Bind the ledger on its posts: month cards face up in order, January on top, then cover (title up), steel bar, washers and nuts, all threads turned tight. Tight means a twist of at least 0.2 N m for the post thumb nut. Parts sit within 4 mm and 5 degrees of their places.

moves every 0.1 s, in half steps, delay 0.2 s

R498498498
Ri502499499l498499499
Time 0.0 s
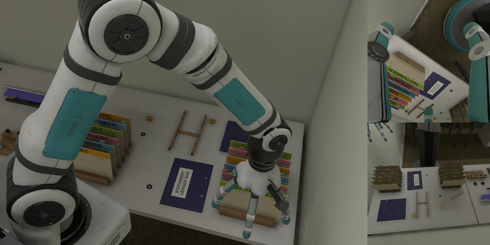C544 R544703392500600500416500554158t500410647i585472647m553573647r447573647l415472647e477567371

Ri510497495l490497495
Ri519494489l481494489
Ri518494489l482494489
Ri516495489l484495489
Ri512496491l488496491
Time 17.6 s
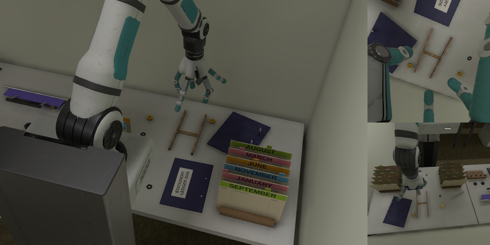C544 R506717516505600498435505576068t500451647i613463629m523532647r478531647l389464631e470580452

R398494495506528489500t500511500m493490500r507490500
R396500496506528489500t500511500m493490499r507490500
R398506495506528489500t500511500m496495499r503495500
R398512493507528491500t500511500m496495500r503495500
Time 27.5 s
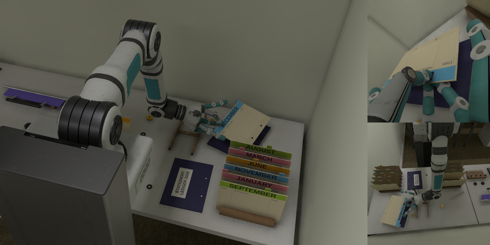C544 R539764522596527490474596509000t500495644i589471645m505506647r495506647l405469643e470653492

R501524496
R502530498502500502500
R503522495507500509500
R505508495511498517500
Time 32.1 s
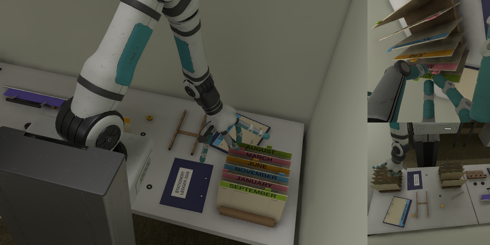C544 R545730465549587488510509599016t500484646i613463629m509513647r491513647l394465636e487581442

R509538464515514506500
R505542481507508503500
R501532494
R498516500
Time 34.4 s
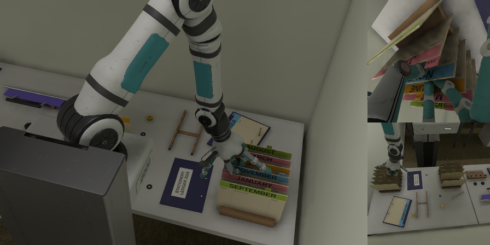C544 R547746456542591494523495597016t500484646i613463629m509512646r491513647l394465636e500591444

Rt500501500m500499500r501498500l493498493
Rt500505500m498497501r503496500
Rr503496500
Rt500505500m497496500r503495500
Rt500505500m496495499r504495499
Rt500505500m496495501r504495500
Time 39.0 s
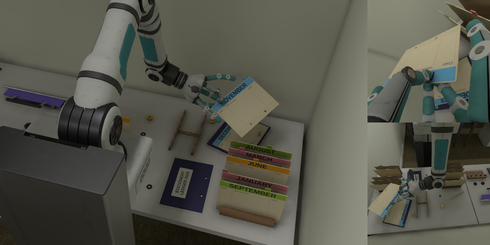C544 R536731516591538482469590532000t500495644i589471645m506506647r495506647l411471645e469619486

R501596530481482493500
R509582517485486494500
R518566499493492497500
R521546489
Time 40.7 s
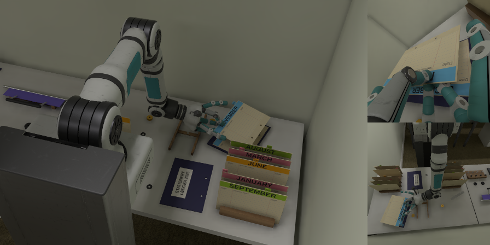C544 R540764522595529492472595510000t500495644i589471645m505506647r495506647l411471645e471651492

R502524498
R502530498500500502500
R503524495503500508500
R503512495508500513500
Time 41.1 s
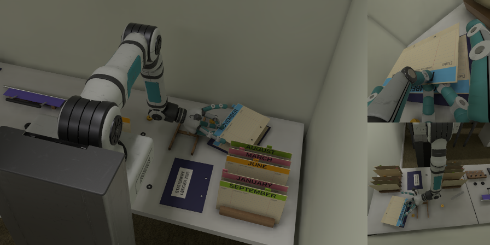C544 R540769522595529491472595510000t500496644i589471645m505506647r495506647l411471645e471657492

R503502495508500513500
R503498495505500509500
hold
Rm481478478r519473473
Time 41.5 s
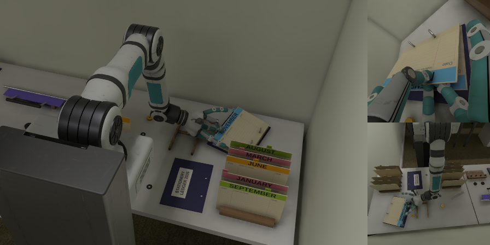C544 R540773522593537493464592514000t500496644i589471645m505506647r495506647l411471645e473653492

hold
hold
R502500498t500515489m490488490r510485488
R502502498t500499500m500499500r500499500
Rm501500500r499500500
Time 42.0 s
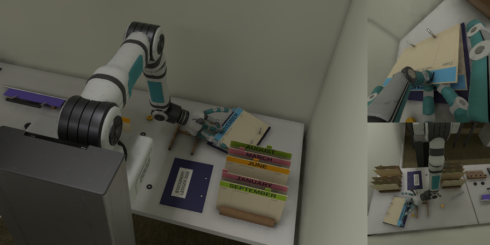C544 R540772522592538493463592515000t500496644i589471645m505507647r495506647l411471645e473653491

hold
R500498500t500500499m500500499r500500499
R496498501t500500499m500500499r500500499
R492498503t500495500i502500499m502503499r497503499l498499499
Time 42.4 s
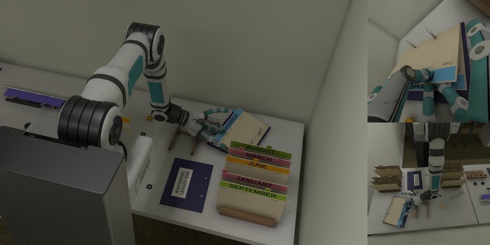C544 R540773522592538493463592515003t500493645i589471645m507509648r493509648l411471645e473653491

R489498506t500491501i512496493m503505499r496506498l489496494
R476494514t500490502i516495490m502504499r497505499l484495491
R463484520t500495502i516495490r499503500l485495490
R453458525502502500500t500499501i512496491l488496491
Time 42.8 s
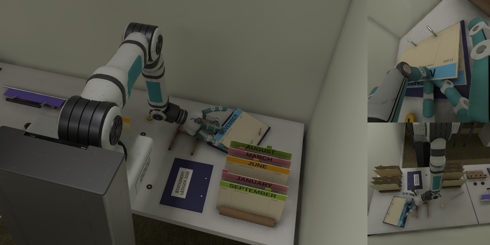C544 R537773524592538493463592515015t500485645i598468640m509512647r490513646l402468640e470653492

R445432523504504501500i509497493l491497493
R432426506511510504500r500499500
R423434487517516507500i504499497l496499497
R417440476522520509500
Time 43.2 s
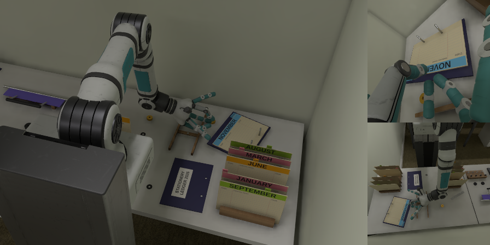C544 R524760528591540492463591520017t500484646i611464631m510513647r490514647l389464631e462642493

R415444471524524511500
R414446469524526511500i501499499
R414446469524526511500l499499499
R414446467524524511500
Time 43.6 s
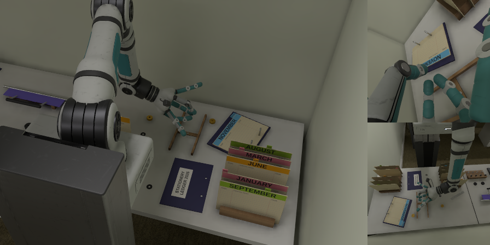C544 R505748523586548485461582541017t500484646i611464631m510513647r490513647l388464630e451625490

R414448467524524511500i501500499
R412450467524526511500
R412452467526526510500
R410458467526526510500
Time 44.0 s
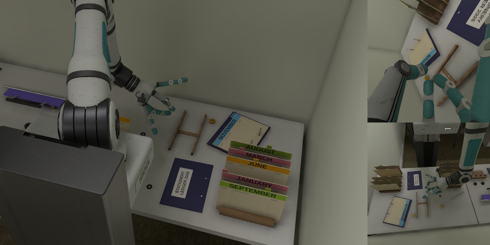C544 R485737516579558480465570562017t500484646i613463629m510513647r490513647l387463629e441610483

R408464467526526510500
R408468467526526510500
R408472466526528512500
R407478464526528512500
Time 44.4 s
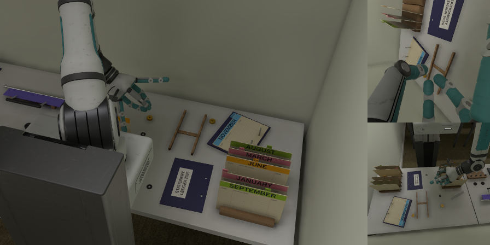C544 R465729509571567479474553580017t500484646i613463629m510513647r490513647l387463629e433598474

R408484466526526510500
R408490466526526510500
R408494466526526512500
R408498466526526512500
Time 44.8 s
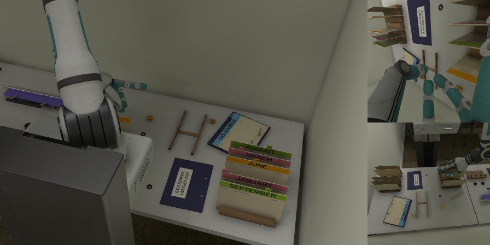C544 R444726502561576480487534593017t500484646i613463629m510513647r490513647l387463629e425591465

R408500466526526512500
R408502466526526512500
R408504466526526512500
R408504466526526512500
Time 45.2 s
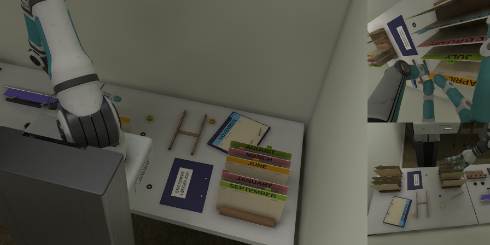C544 R423726495552585486504514599017t500484646i613463629m510513647r490513647l387463629e419587457

R412506467524524511500
R431528474520518509500
R455550483513512506500
R480550491505506503500
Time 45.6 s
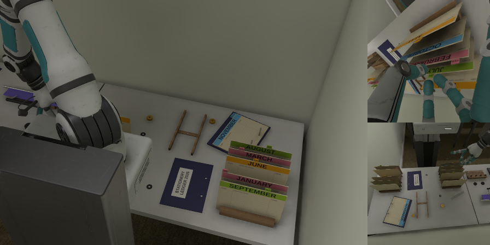C544 R404730489544590494520497598017t500484646i613463629m510513647r490513647l387463629e411587451

R495534497
R504516497500502502500
hold
hold
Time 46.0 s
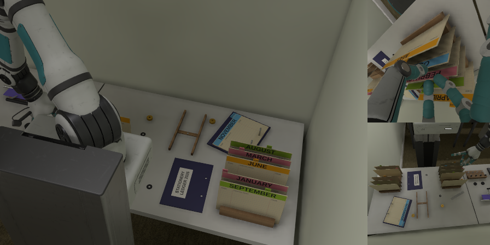C544 R401738488542590494523495597017t500484646i613463629m510513647r490513647l387463629e407592454

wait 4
R504498499
hold
hold
hold
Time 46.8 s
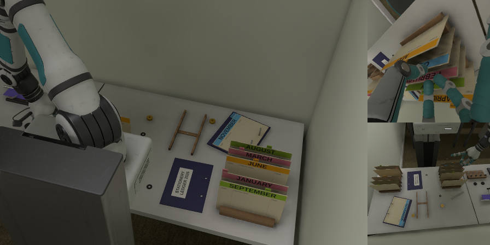C544 R401738488542590494524495597017t500484646i613463629m510513647r490513647l387463629e407591454

R502506498
R504518497
R504530497
R504534497
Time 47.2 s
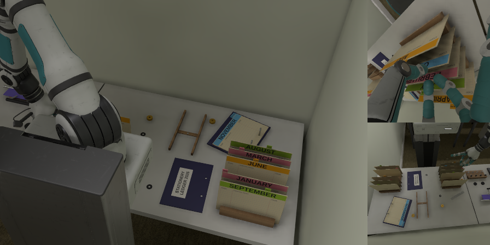C544 R402740488542590494524495597017t500484646i613463629m510513647r490513647l387463629e407593455

R502526498
R504516497
R504508497
hold
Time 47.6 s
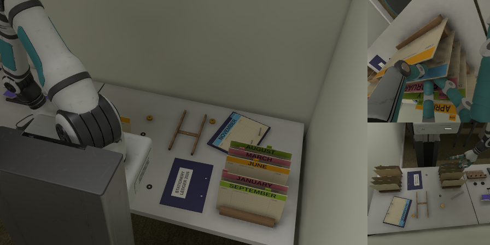C544 R402746488542590494524495597017t500484646i613463629m510513647r490513647l387463629e404597458

hold
Rt500501500m498498500r502498500
Rt500505500m497496500r504496500
Rm497496500r504496500
Rt500505500m496495499r504495499
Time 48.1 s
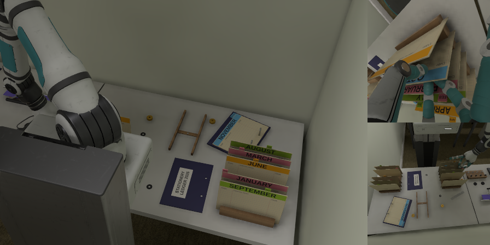C544 R402746487542590494524495597015t500485646i613463629m509512647r491512647l387463629e404597458

Rt500505500m496495499r504495499
Rt500505500m496495500r504494501
Rt500505500m495495502r505495502
Rt500506496i499500501m493493498r506493497l501500501
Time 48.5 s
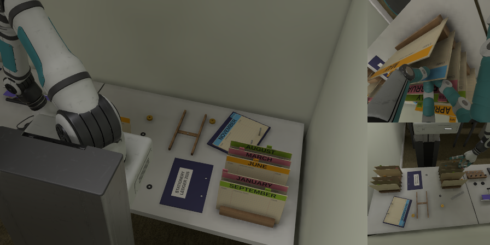C544 R402746487542590494524495597004t500491647i613463629m507508647r494508647l387463629e404597458

Rt500518487i496501504m488485486r512485485l503501503
Rt500528476i494502505m482477474r518477473l506502505
Rt500530473i494502506m481476471r520476471l508503507
Rt500529475i494502505m481475474r520475474
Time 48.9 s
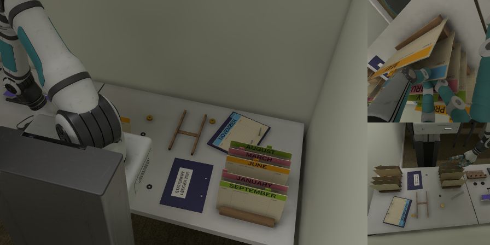C544 R402746487542590494524495597000t500493646i611464631m506506649r494506649l388463630e404597458

R500496498t500528477i494502505r519474475l506502505
R500486498i494502505l506502505
R502470498i494502504l506502504
R506444497i497501502l503501502
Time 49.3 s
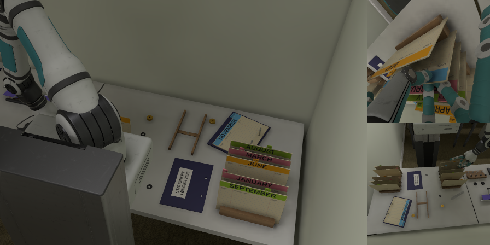C544 R402746488542590494524495597000t500496644i604466637m506507647r495507647l396466637e405596458

R510418497
R515402494i497501502
R519396493498500500500
R521394493
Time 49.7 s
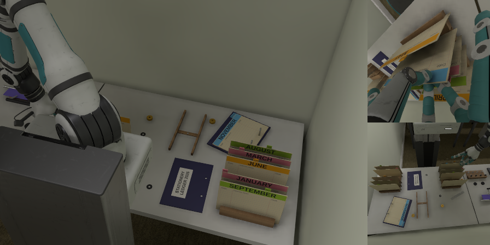C544 R403732487542591495523495597000t500496644i600468640m506507647r495507648l403469642e412585450

R525396494498498498500
R540408500493494495500
R558426507487490494500
R575464517480484491500
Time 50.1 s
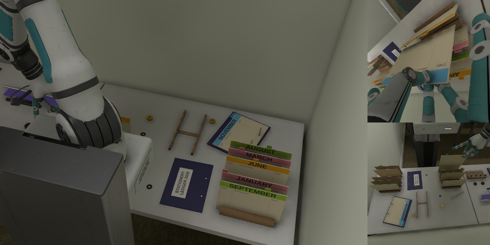C544 R408709486542591494522497598000t500496644i597469642m506507647r495507648l403469642e425574438

R586502523476480487500
R589524529472478488500
R591530529472476488500
R591532527474476488500
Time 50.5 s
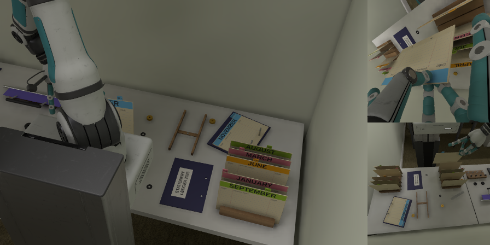C544 R425704490549586485510511599000t500496644i597469642m506507647r495507648l403469642e429574442

R591532525474476488500
R591534525474476488500
R591536525474476488500
R589536527474476488500
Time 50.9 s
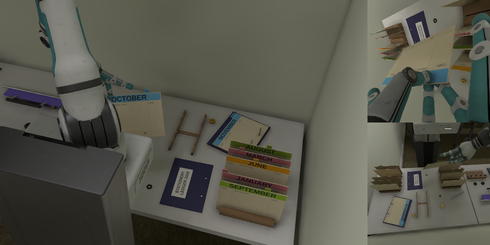C544 R445711496559578477494532595000t500496644i597469642m506507647r495507648l403469642e431581455

R589536525474476488500
R591538525474476490500
R591540525474476490500
R589542525474476488500
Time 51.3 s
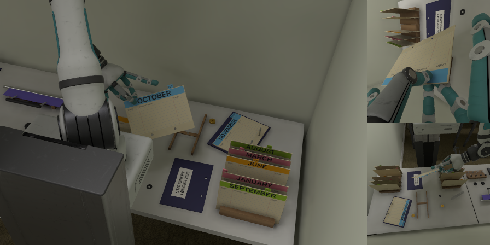C544 R465718502569567473482552583000t500496644i597469642m506507647r495507648l403469642e436591468

R589544525474474488500
R589546525474474488500i499500500m480474475r519473474l497499498
R589546525474476488500
R589548525474476490500
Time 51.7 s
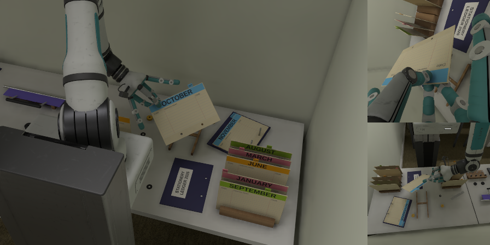C544 R486727508579556473473570566000t500496644i597469642m506507647r495507648l403469642e443603479

R591550525474474490500t500526478i497501501
R591552525474474488500i496501502
R588552523474474488500
R588550523474474490500i496502502
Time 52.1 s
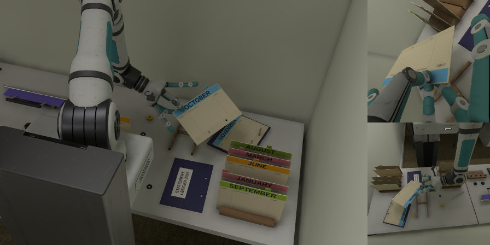C544 R506738514587544478469584545000t500496644i594469643m505507648r495507648l402468641e452618488

R588550523474476490500
R586554521474476490500
R579556516478478491500
R559554503487486494500
